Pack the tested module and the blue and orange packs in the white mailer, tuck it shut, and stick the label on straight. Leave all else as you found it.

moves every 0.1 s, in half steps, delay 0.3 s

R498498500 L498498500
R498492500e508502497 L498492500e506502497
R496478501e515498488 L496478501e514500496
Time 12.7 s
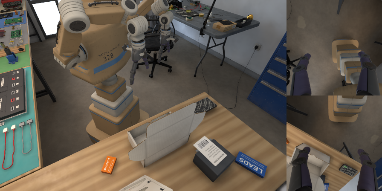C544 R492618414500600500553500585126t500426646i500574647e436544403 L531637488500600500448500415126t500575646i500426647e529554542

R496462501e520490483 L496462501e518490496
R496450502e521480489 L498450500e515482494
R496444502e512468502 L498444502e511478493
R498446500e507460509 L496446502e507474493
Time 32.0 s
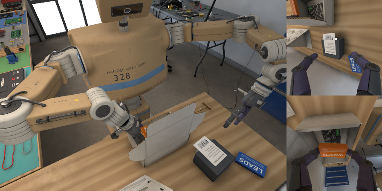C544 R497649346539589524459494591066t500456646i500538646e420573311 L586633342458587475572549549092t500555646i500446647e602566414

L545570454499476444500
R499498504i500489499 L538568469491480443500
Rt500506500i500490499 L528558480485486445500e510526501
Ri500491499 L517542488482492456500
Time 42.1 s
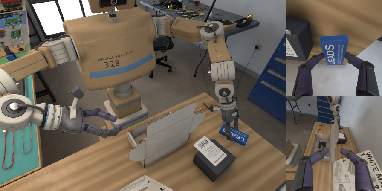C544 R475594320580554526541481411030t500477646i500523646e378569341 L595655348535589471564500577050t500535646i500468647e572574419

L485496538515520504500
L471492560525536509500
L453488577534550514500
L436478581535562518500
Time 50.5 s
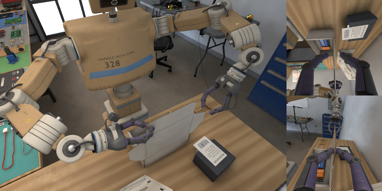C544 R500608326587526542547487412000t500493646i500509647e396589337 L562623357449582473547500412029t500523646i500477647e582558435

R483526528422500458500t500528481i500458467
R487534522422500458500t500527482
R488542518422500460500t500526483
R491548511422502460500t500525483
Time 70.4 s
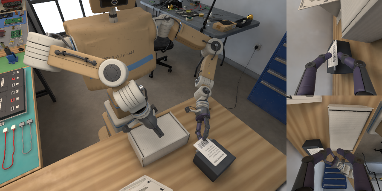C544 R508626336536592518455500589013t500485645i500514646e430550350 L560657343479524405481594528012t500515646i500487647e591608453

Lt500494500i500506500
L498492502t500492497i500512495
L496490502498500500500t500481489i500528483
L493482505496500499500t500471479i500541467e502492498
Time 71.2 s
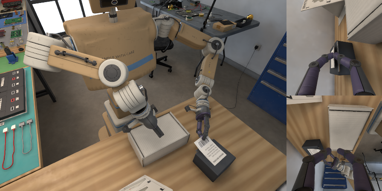C544 R508626336536592518455500589015t500484646i500515646e430550350 L559653343479523405481595527000t500504645i500494646e592606453

L444452523487504492500
L423464528491504493500e495508493
L409476530496506497500e490514483
L403482529498508498500e487518477
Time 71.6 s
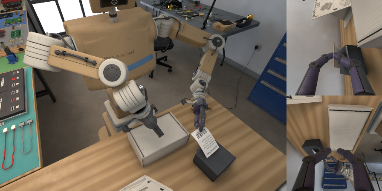C544 R508626337536592518455500589015t500484646i500515646e430550350 L554642347480515403488598517000t500504645i500494646e593604456

L401486529502510500500e485520474
L403486529504510503500e484518472
L407488528507510505500
L417490527507510505500
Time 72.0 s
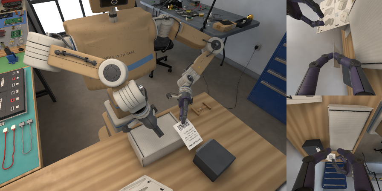C544 R508626336536592518455500589015t500484646i500515646e430550350 L535637353476513404492598516000t500504645i500494646e592607454

L434494520507508505500
L454496516504504503500
L473498509502502502500
L487498506
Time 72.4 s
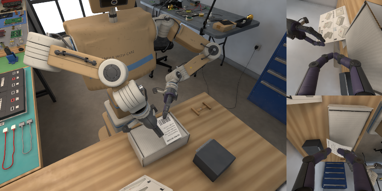C544 R508626336536592518455500589015t500484646i500515646e430550350 L518636358470517406490597521000t500504645i500494646e588611449

L494496503500502500500
hold
hold
hold
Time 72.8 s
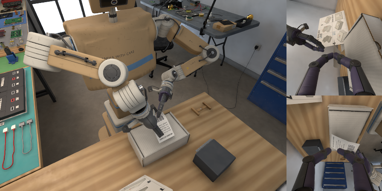C544 R508626336536592518455500589015t500484646i500515646e430550350 L512636360468518407488597523000t500504645i500494646e586614446

R501504506t500505500i500496500 L496502501
R507514509 L496508501
R516528516t500505500i500496500 L496516502500498500500
R523536519500500498500t500505500i500496500 L494522503
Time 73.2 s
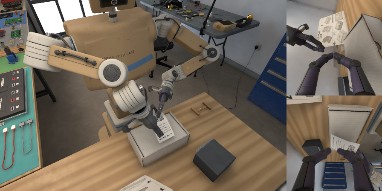C544 R508626336536592518455500589015t500484646i500515646e430550350 L512635360467518407488597523000t500504645i500494646e586613446

R527542523t500505500i500496500 L494524503502496502500
R527544523502500498500t500505500i500496500 L495522505506496503500e493506493
R523546521i500495500 L495518507511498507500
R517544520500500498500t500502500i500495500 L495516505515500508500
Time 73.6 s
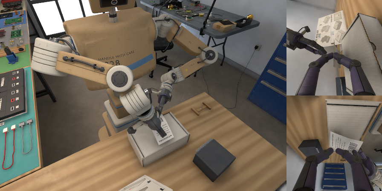C544 R512633340536592518455500589003t500491646i500511646e433554349 L511640360468519407488596523000t500504645i500494646e585616447

R508542517t500505498i500493497 L495514505519500510500
R500538512t500509496i500489495 L493512507524500511500
R495536509t500505498i500494497 L495510507524500511500
R495532507i500495498 L497506504521500509500
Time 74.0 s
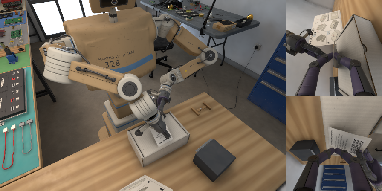C544 R518643344537591519455500589000t500494647i500507647e439561349 L510644361468525409483593532000t500504645i500494646e584616446

R495528505 L498504502515500508500
R495522505t500504498 L498502502509502505500
R497518504i500495498
R497516504t500508496i500488494
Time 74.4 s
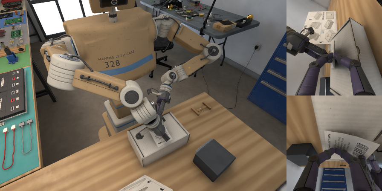C544 R517651345537591519455500589000t500495646i500507647e439566348 L510647362466537413475585546000t500504645i500494646e586610444

R497516504t500511495i500483492
R497518504t500522487i500467479
Rt500530479i500456466
R495518505
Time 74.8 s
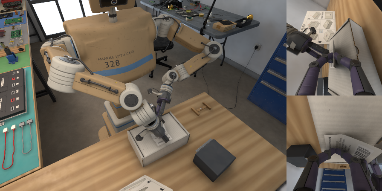C544 R517653345538591518455501589000t500496645i500508646e439568348 L510648362465538414474584548000t500504645i500494646e587607443

hold
hold
Lt500485492i500525486
Lt500501500i500501500
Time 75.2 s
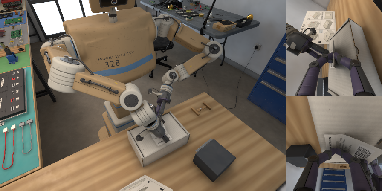C544 R517653345538591518455501589000t500497644i500507645e439568348 L510648362465538415474584548000t500504645i500494646e587607443

Lt500502500i500498500
Lt500504500i500496500
Lt500510500i500489500
Lt500515500i500487500
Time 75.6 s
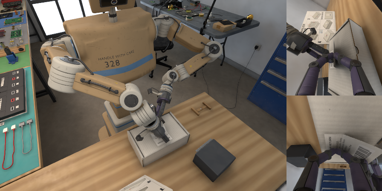C544 R517653345538591519455501589000t500497644i500507645e439568348 L510648362465538415474584548000t500506645i500494646e587607443

Lt500515500i500490500
Lt500511500
Lt500507500
hold
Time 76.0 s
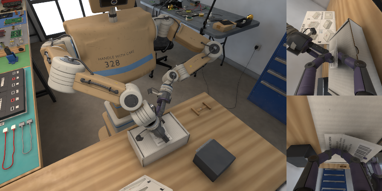C544 R517653345538591519455501589000t500497644i500507645e439568348 L510648362465538415475584548018t500518645i500484646e587607443

Lt500501500
Lt500498501
Lt500497501
Lt500496501
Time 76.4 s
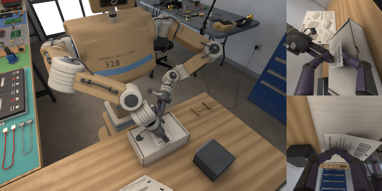C544 R517653346538591519455501589000t500497644i500507645e439568348 L510648362465538415475584548030t500527645i500480646e587607443

Lt500497500
Lt500497500
L498498502
L495496507t500498500
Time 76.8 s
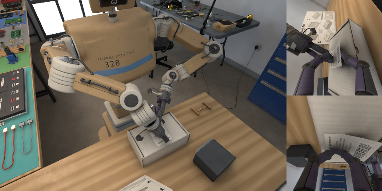C544 R517653346538591519455501589000t500497644i500507645e439568348 L510647362465538415475584548026t500523646i500480646e587607443

L492494513
Ri500457467 L488492520
L483490526
L480488531e498504502
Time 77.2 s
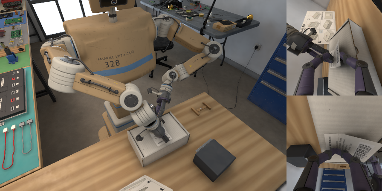C544 R517653346538591519455501589000t500497644i500507645e439568348 L510647363465538415475584548024t500521646i500480646e587607443

L479490529t500498499
L483490524
L486492520t500498498
hold
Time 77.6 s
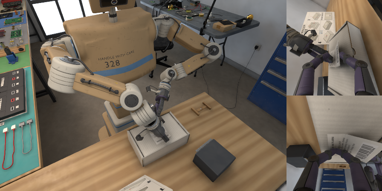C544 R517653346538591519454500589000t500498644i500507645e439568348 L508646366466538414475584548024t500521647i500480646e587609444

hold
hold
Lt500501500
Lt500501501
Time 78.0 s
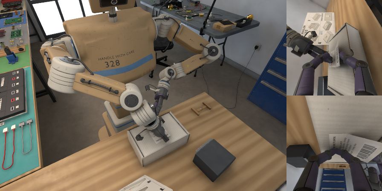C544 R517653346538591519454500589000t500498644i500507645e439568348 L507646368465538414475584548023t500520646i500480646e586610445

hold
L498500498
hold
L498500500
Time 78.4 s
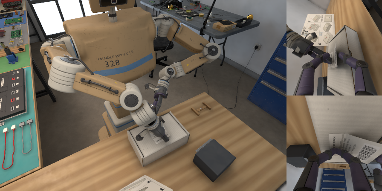C544 R517653346538591519454500589000t500498644i500507645e440568348 L506645369465538415475584548023t500520646i500480646e587610445

hold
hold
R494514501t500528481i500457468 L504492503500508500500
R492514503t500519487i500467478 L513486506500520500500
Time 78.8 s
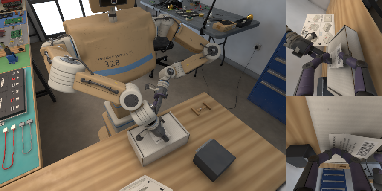C544 R517653346538591519454500589000t500498644i500507645e440568348 L506646369465538415475584548023t500520646i500480646e587610445

R489510507t500502497i500488494 L526478513500536500500
R483508512t500489502i500505501 L539472521500550500500
R477508523t500489502i500508501 L548468530502558500500
R472508532t500490503i500508502 L555466533504562498500e522422546
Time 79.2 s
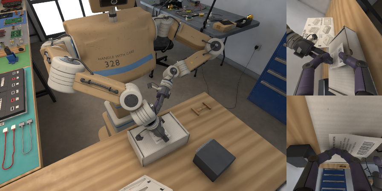C544 R517653346538591519455500589000t500497644i500507645e439568348 L508644369456538418479584550023t500520646i500480646e590605447

R467508539t500493502 L555464533502562498500e511438527
R465510543t500497501e485494494 L550466530502556500500e503456508
R465512545 L537474523502542500500e499474494
R465512545t500502500i500504501 L522482515502528500500e496484488
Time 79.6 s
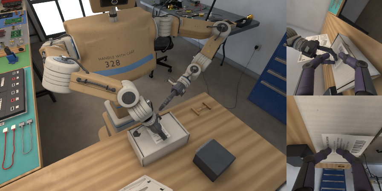C544 R515653350538591518455501589011t500485646i500512646e436567346 L517639375431538438498584554023t500520646i500480646e597588458

R469506540t500504500i500507502 L509490509500514500500e498490488
R472498534t500504498i500504501 Le499496492
R477482523t500508497i500494498 L496496501500502500500
R483464508t500510496i500486495 L496498501
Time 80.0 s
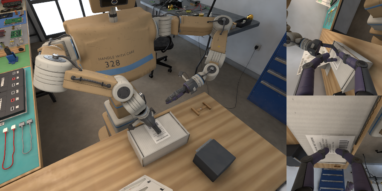C544 R509653359539591517455502589018t500478647i500512646e431564345 L526633380415539464516584552023t500520646i500480646e597581459

R484464500t500512495i500482492
R486472498t500499502i500505502
R492482499t500495503
hold
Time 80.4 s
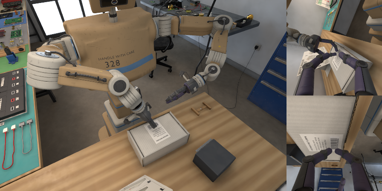C544 R505649362537591518455501589001t500488644i500506644e428561344 L526633381415538465516584552023t500520646i500480646e597581458

hold
hold
Ri500501500
hold
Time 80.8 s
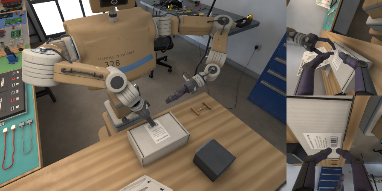C544 R504646362537591519455500589010t500486646i500512646e426559344 L526633381415538465516584552023t500520646i500480646e597581458

L496496502
L497496504
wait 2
R496498501
hold
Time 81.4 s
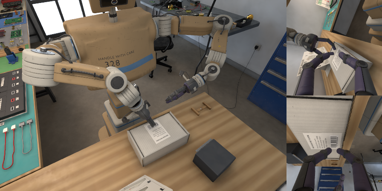C544 R504646362537591519455500589013t500485646i500514646e426559344 L526633381415538465516584552023t500520646i500480646e597580459

R492492499t500488500i500512500 L502490504t500512500i500488500
R481480494t500476500i500524500 L513480508t500519500i500482500
R464462484 L531466518
R446444475 L550454530
R431438468 L557452533
R421438462e418462504 L552462530
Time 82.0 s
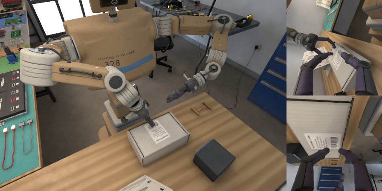C544 R502645361537591519455500589033t500474646i500523647e425558344 L527632382415538464516584552042t500530646i500472647e598580460

R414444459 L537476520
R408448455 L517486510
R414458459 L502494502
R427466465
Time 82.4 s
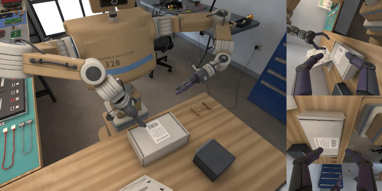C544 R491634356538591518455501589060t500461646i500538647e409550344 L537624387415538464516584552059t500539646i500463646e599576471

R449476476
R470486488
R487492496
hold
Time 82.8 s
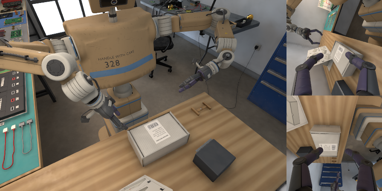C544 R472623346538591519455501589060t500461646i500538647e391547346 L541622389415539464516584552060t500539646i500463646e599576473

hold
hold
L498496502
hold
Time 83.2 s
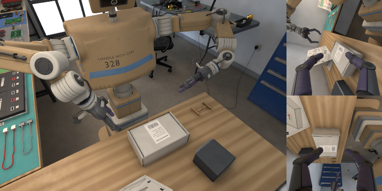C544 R468622344537591519455500589060t500461646i500538647e388547347 L541622389415538465516584552060t500539646i500463646e599576473

hold
L498498502
hold
hold
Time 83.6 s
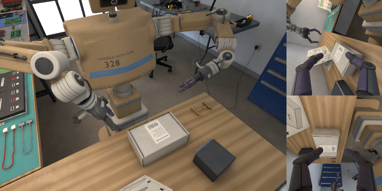C544 R468622344537591519455500589060t500461646i500538647e388546347 L541622389415538465516584552060t500539646i500463646e599576473

hold
hold
hold
hold
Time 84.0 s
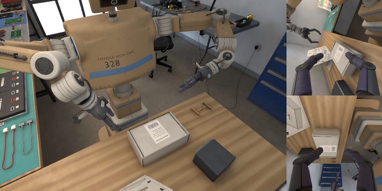C544 R468622344537591519455500589060t500461646i500538647e388546347 L541622389415538465516584552060t500539646i500463646e599576473

done
